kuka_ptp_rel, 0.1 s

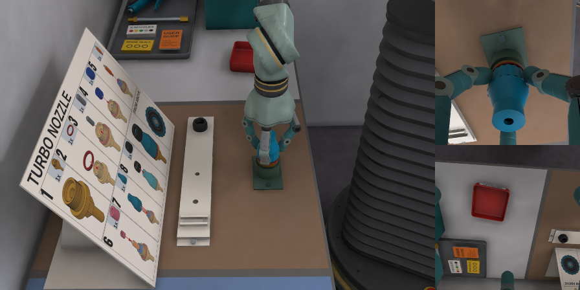R joints 109 1 -88 84 -110 116 136, 446 81 1057, 0 0 -100, 0 100 0, 142, tips 0 -82 147, 71 41 147, -71 41 147. L joints 108 -5 122 123 72 65 94, 340 434 848, 0 0 -100, -72 -69 0, 38, tips 0 27 146, 22 -14 146, -24 -13 146. Torso joints 320. Base. Camera 79 1107 1526, 36 -64 -68, -89 -46 -4

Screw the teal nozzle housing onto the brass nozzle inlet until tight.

L: PTP_REL {A1 1.40, A2 0.84, A3 1.49, A4 -0.01, A5 0.11, A6 -2.52, A7 -10.58}
L: GRIP(22.6)
